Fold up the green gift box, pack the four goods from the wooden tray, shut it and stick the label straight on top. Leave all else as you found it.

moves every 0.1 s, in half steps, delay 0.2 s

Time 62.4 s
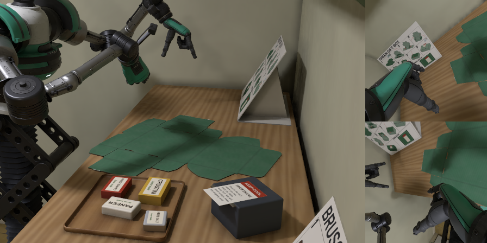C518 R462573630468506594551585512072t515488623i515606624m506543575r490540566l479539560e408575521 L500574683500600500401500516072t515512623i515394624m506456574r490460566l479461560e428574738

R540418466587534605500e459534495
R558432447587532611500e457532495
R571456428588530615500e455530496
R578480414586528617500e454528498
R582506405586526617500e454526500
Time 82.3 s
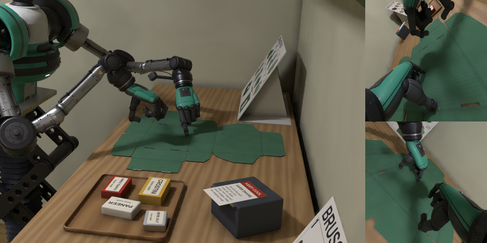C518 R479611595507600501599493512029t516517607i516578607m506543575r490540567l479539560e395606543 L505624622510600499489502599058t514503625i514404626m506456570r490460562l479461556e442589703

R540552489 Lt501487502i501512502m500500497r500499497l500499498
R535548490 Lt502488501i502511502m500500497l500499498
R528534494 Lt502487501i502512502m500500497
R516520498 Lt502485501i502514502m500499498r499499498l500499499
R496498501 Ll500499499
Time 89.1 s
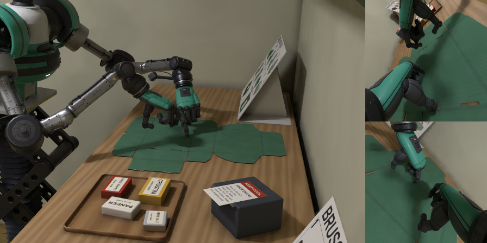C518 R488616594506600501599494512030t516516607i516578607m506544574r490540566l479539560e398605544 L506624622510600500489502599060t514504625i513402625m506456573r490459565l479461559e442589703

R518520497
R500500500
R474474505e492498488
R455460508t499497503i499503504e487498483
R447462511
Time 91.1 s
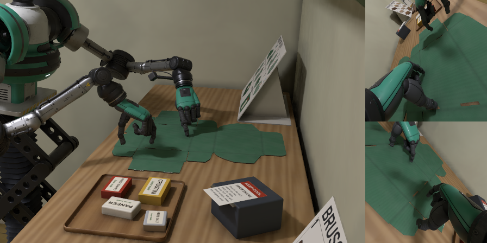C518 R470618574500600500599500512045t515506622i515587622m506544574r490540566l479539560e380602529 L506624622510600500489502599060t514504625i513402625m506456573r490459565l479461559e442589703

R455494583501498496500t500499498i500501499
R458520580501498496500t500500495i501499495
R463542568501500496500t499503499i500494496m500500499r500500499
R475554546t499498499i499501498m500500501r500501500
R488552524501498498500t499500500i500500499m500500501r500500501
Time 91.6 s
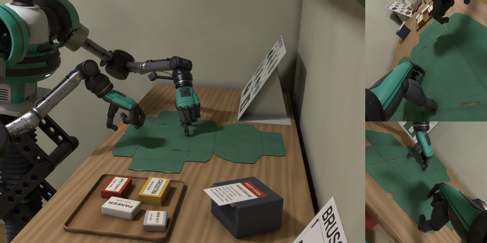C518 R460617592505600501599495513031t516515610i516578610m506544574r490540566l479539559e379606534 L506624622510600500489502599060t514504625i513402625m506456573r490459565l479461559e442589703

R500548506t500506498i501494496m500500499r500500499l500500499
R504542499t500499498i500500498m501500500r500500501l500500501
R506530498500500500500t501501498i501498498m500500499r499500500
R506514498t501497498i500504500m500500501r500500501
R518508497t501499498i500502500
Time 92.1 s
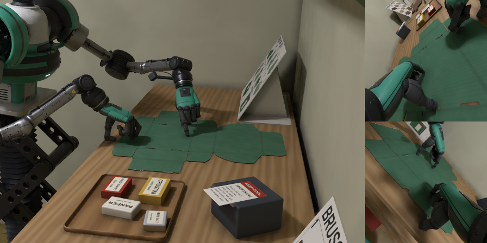C518 R457628597506600501599493513027t515517609i516575608m507544574r490540566l479539559e372608536 L506624622510600500489502599060t514504625i513402625m506456573r490459565l479461559e442589703

R532504495
R530504496
R517504495
R512504497
hold
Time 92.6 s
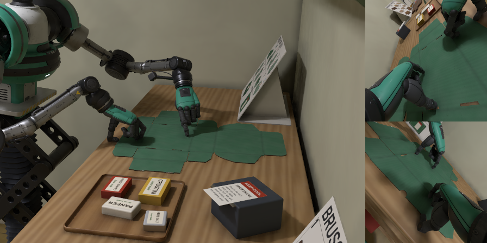C518 R460629597506600501599494513031t517514607i516578608m506544574r490540566l479539560e374608537 L505624622510599500489501599060t513504624i513401625m506456573r490459565l479461559e442589703

Rt498502499
R508502498
R506496500t498503499
R504488501
R506480500t498503498
R510474499
R514470498t499503498
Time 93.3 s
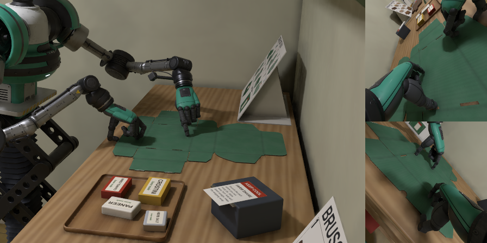C518 R460627597506600501599494513031t516515607i516578608m506544574r490540566l479539560e375608537 L506624622510599500488501599060t513504624i513401625m506456573r490459565l479461559e442589703

R518464499
R526458497
R534456497
R543456496
R549460497t501502498
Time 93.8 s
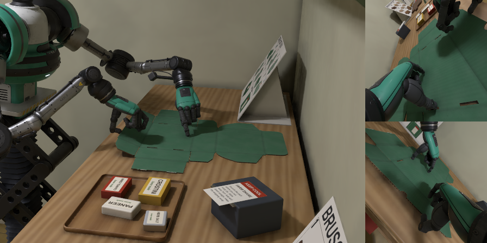C518 R463620596507600501599493513030t515516607i516578608m506544574r490540566l479539560e379608537 L506624622510599500488501599061t513504624i512401624m506456573r490459565l479461559e442589703

R557466495
R564474493500502500500t501502498
R570486491
R572502490
R570514491
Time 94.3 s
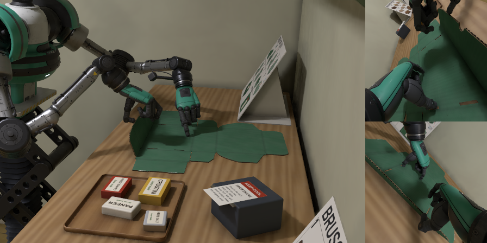C518 R475611595506600501599494513029t516517606i516578608m506544574r490540566l479539560e391607541 L506624622510599500488501599060t513504624i512400624m506456573r490459565l479461559e442589703

R562528491
R551546490t500499500
R541554491t500498500
R535548492t500497500
R530536496
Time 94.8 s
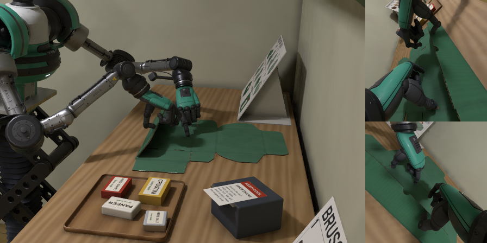C518 R488616593506600501599494513027t516519606i516578608m506544574r490540566l479539560e399605544 L506624622510599500488501599060t513504625i512400624m506456573r490459565l479461559e442589703

R522534496
R508522498
R484500500
R464484504t499496502i499503503e478502481
R450474508t499494503
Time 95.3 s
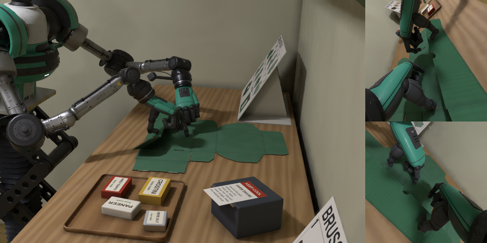C518 R491620593506600501599494513029t516517607i516578608m506544574r490540566l479539560e400605545 L505624622510599500489501599060t511503624i513400624m506456573r490459565l479461559e442589703

R440476500t498493506i499504505
R427486485t498494506i500503505
R429498460501500502500t498495507i500503506
R448510433500498506500t500496507i500504506
R473516416499498511500t501500504i500503505
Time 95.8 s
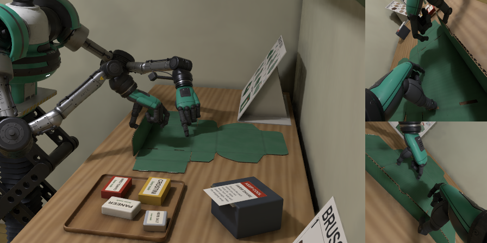C518 R479615592507600501599493513039t515509612i515583613m506544574r490540566l479539560e392606540 L506624622510600500489501599060t513504624i514401625m506456573r490459565l479461559e442589703

R492516413499500513500t501499506i500504506
R502512431499500511500
R504508463i500501503
hold
hold
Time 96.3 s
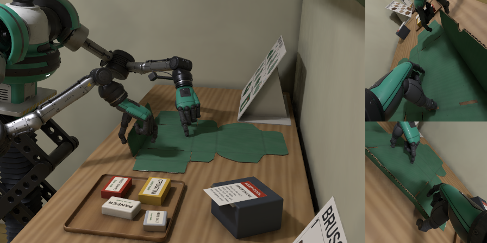C518 R472618573500600500599500513047t515505622i515589623m506544574r490540566l479539560e380602529 L506624622510600500489501599060t513504624i514401625m506456573r490459565l479461559e442589703

Rt500499500
R504500499
hold
R521498494
R558490486500496500500
R588484488501494502500
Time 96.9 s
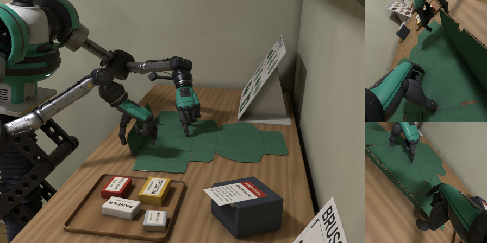C518 R472618573500600500599500513047t515504623i515589624m506544574r490540566l479539560e380601528 L506624622510600500489501599060t513504624i514401625m506456573r490459565l479461559e442589703

R592486503t498501500
R577490531500500506500
R558494550498500509500
R539496564497500511500
R517500570497500511500
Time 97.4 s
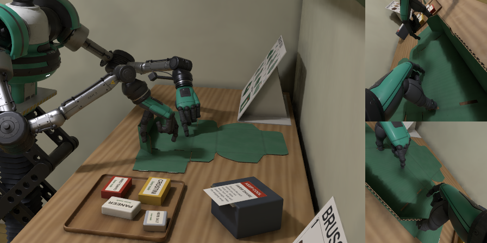C518 R487616573498600500599502516048t514503623i515589624m506544574r490540566l479539560e396600534 L506624622510600500489502599060t513504624i514401625m506456573r490459565l479461559e442589703

R496502568499502511500
R477506560499502511500t502501500
R466510551
R460516542499500504500
R465518530t503500500
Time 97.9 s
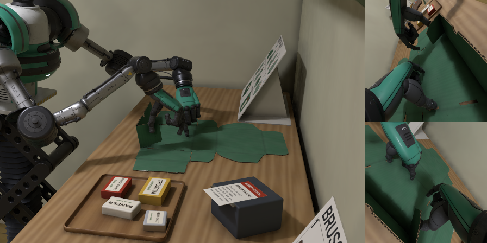C518 R490615589488599498598512516047t512505623i515589624m506544574r490540566l479539560e408599544 L506624622510600500489502599060t513504624i514401625m506456573r490459565l479461559e442589703

R478512517
R490490503501500496500t503499500
R496452493502500485500
R479432498503500474500t501498500
R439446513505500465500t500498500
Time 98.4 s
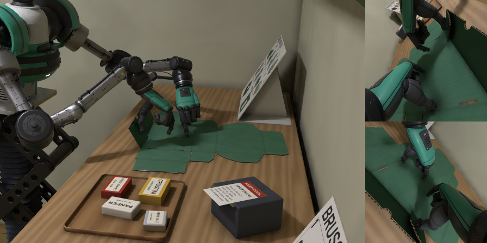C518 R483617596487599498598513516045t514506623i515589624m506544574r490540566l479539560e405602545 L506624622510600500489502599060t513504624i514401625m506456573r490459565l479461559e442589703

R420488524505498467500t499498500
R439532521504498478500t500499500
R486546510501500489500
R535528499
R560502494
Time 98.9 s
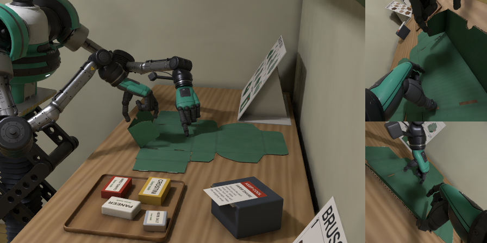C518 R471609598512599502598488516048t515504623i515589624m506544574r490540566l479539560e391605539 L505624622510600500489501599060t512504624i513401625m506456573r490459565l479461559e442589703

R560492494t499501500
R546496493
R528498496502500499500t498502500
R507490496t500502501i500498499
R483472492t501510501i501491500m500500498r500500498l500500499
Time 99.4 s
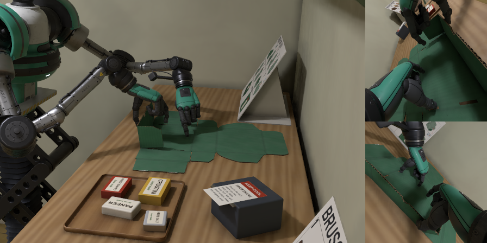C518 R481611598513599502598487516048t515504623i515589624m506544574r490540566l479539560e395605541 L506624622510600500489501599060t513504624i514401625m506456573r490459565l479461559e442589703

R478454481500496500500t502518500i501484499m500500497r500500497l500500497
R494442464500486500500t502527497i502476497m500500497l501500497
R527448449500474500500t501520498i501483498m500500497r500500497
R560474438499464502500t501511498i501490498m500500497r500500497l501501498
R579502434499458504500t498476501i498522499m500500503r500500503l500500503
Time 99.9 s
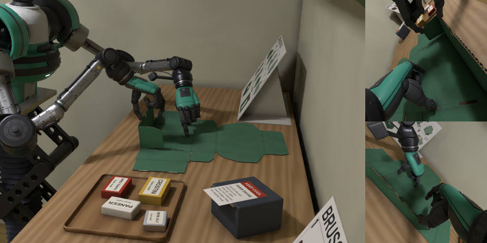C518 R479603594514599503597486519022t516521623i516572623m506544572r490540564l479539558e396603538 L506624622510600500489501599060t512504624i514401625m506456573r490459565l479461559e442589703

R588520434499454504500t498478495i498518490
R588530436499454504500t499488486i499510486m500500504
R586538437499454502500t501502484i500502492
R582544438499454502500t501502491i501499495
R581550440499454502500t500504498i501496499r500500499l500500499
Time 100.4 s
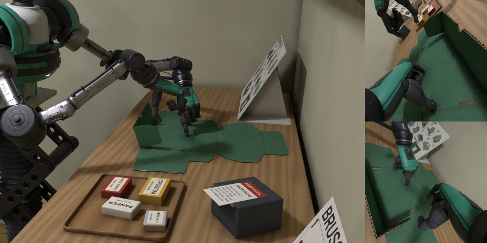C518 R496602579509599505585489552034t515512617i515579612m506544574r490540566l479539560e403594533 L506624622510600500489501599060t513504624i514401625m506456573r490459565l479461559e442589703

R576556446499456502500t500510499i502489496m500500497r500500497l500500497
R564560455499460502500t500502500i500499500m499500500r499500500l500499500
R552562463499464502500t500498499i499504500m500500501r500500501l500500501
R536560473498468501500t500495499
R524558483498474501500
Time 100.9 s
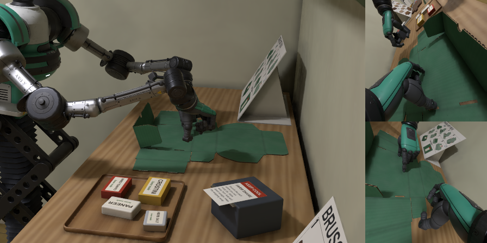C518 R514613566505600507562491578022t516521608i517572607m506544573r490540564l479539558e419584539 L506624622510599500489501599060t513504624i514401625m506456573r490459565l479461559e442589703

R513552494498484501500
R506544500
R502532501
R502520501
R505510511
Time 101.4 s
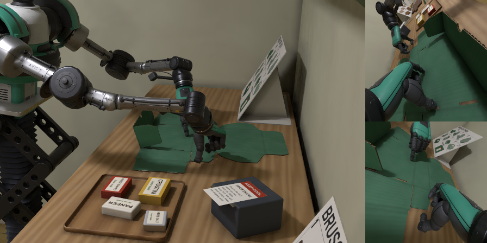C518 R520626562503600507543492590029t516516607i516578608m506544574r490540566l479539560e430573549 L506624622510600500489502599060t513504624i514401625m506456573r490459565l479461559e442589703

R507504525
R504504524
R503504512
Rt500499500
hold
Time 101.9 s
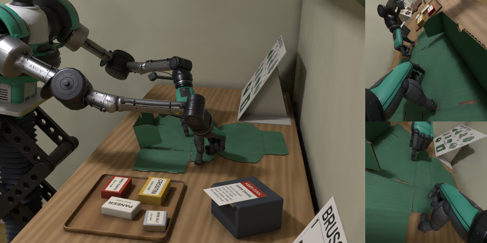C518 R520629565503600507544493590029t516516607i516578608m506544574r490540566l479539560e430575550 L506624622510600500489501599060t513504624i514401625m506456573r490459565l479461559e442589703

hold
R503504503
R504504505
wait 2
R504506505
hold
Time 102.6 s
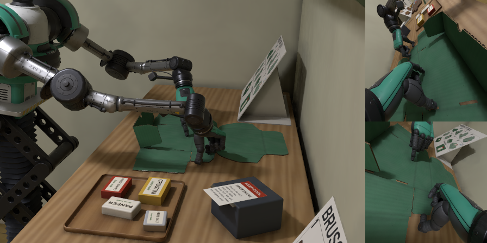C518 R520629566503600506544493590031t516515607i516578608m506544574r490540566l479539560e430575550 L506624622510599500489501599060t513504624i514401625m506456573r490459565l479461559e442589703

hold
R502500506t501501500
R502494506
R502486506
R502480506t502502499
R503476510500500500500
R504472515
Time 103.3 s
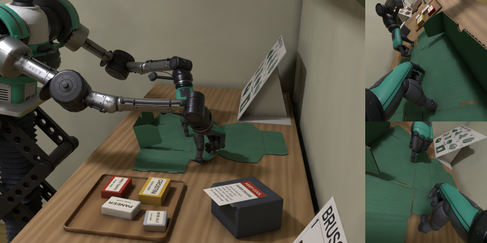C518 R520627566503600506543493590031t515515608i516578608m506544574r490540566l479539560e430576549 L506624622510600499489502599061t513504624i514401625m506456573r490459565l479461559e442590703

R506466521t502502499
R506462529
R506462538t503503498
R508466545
R509474556
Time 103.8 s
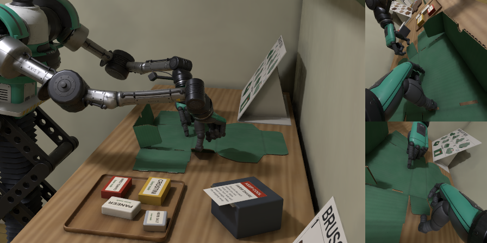C518 R520619569503600506543493590031t515515607i516578608m506544574r490540566l479539560e429576548 L506624622510599499489502599061t513504624i514401625m506456573r490459565l479461559e442590703

R511482561
R510494566
R512506567
R512520565
R511530561t500497501
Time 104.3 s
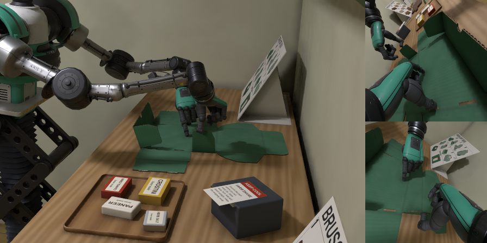C518 R522611581503600506543493590027t517519606i516578608m506544574r490540566l479539560e431575552 L505624622510599500489502599060t512504624i513401625m506456573r490459565l479461559e442589703

R509534554
R507542546
R506548536t499498500
R506546529
R506538521t499499500
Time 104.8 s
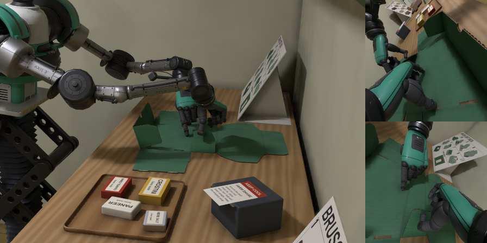C518 R523619596503600506543493590029t517516607i516578608m506544574r490540566l479539560e432577559 L506624622510600500489501599060t513504624i514401625m506456573r490459565l479461559e442589703

R505528511
R504516505t499500500
R504504499
R503480489
R501456475
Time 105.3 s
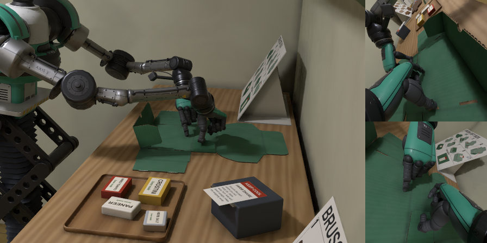C518 R523626600503600506543493590030t516516607i516578608m506544574r490540566l479539560e432578563 L506624622510600500489501599060t513504624i514401625m506456573r490459565l479461559e442589703

R498446463
R497446451
R497440430
R496432410e499466451
R483446401501496502500
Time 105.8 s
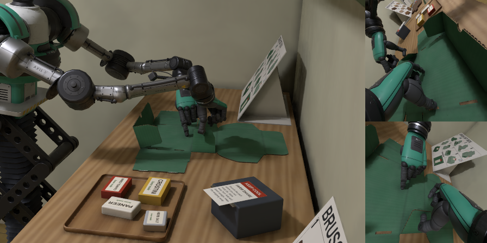C518 R523615592503600506543493590030t516516607i516578608m506544574r490540566l479539560e432577558 L506624622510600500489501599060t513504624i514401625m506456573r490459565l479461559e442589703

R465468404501492502500
R449490413501490502500
R438502418501490502500
R431516424499492502500
R428526427501492502500
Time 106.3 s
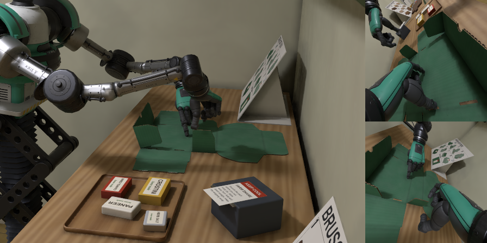C518 R515605569503600507539493592030t516516607i516578608m506544574r490540566l479539560e428575544 L506624622510600500489502599060t513504624i514401625m506456573r490459565l479461559e442589703

R427536431501490502500
R430544434501490502500
R435558445501490502500
R443568453501490502500
R462568469501492502500
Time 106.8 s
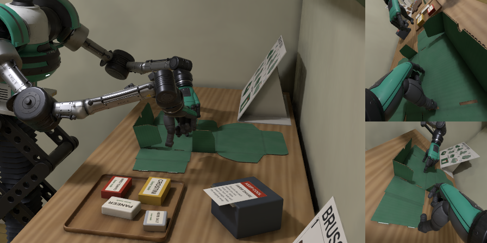C518 R497612551503600507532493594030t516516607i516578608m506544574r490540566l479539560e413583531 L506624622510600500489501599060t513504624i514401625m506456573r490459565l479461559e442589703

R481560483499494502500
R496550495
R502542501
R503528503
R502516506
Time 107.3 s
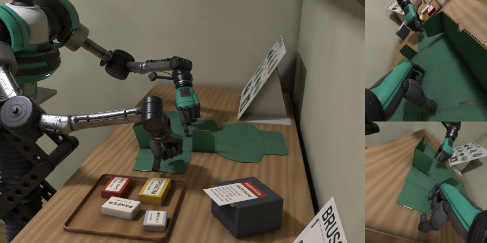C518 R490627545502600506527493596030t516516607i516578608m506544574r490540566l479539560e405588528 L506624622510600500489502599061t513504624i514401625m506456573r490459565l479461559e442589703

R504506513
R506502523
R505502519
hold
Rt501502500
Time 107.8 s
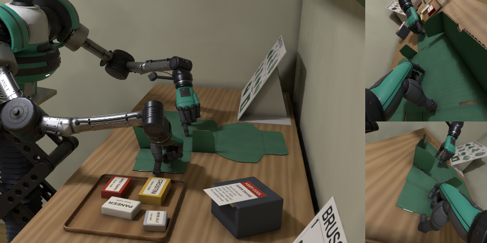C518 R490629548502600506527493596030t516516607i516578608m506544574r490540566l479539560e405590529 L506624622510600500489501599060t513504624i514401625m506456573r490459565l479461559e442589703

Rt501502499
Rt501503499
R503500503
R502494501t501503499
R502488501
R503482503
R502478508
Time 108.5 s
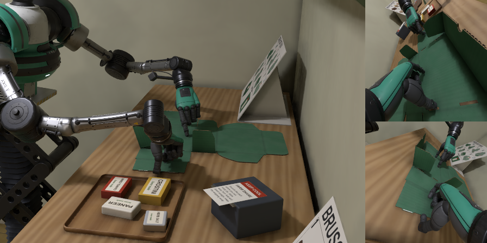C518 R490629548501600506527494596031t515515607i516578608m506544574r490540566l479539560e405590529 L506624622510600499489502599061t513504624i514401625m506456573r490459565l479461559e442589703

R503472512t501503498
R504468515
R506466521t502503498
R506466529
R508466535
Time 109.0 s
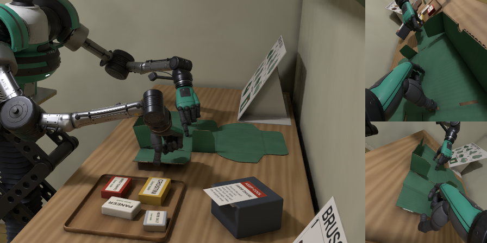C518 R490622549502600506527494596030t516516607i516578608m506544574r490540566l479539560e405588529 L506624622510600499489502599061t513505624i514401625m506456573r490459565l479461559e442589703

R507470540
R508476543
R507484548
R508490550t501501499e506502507
R510498549
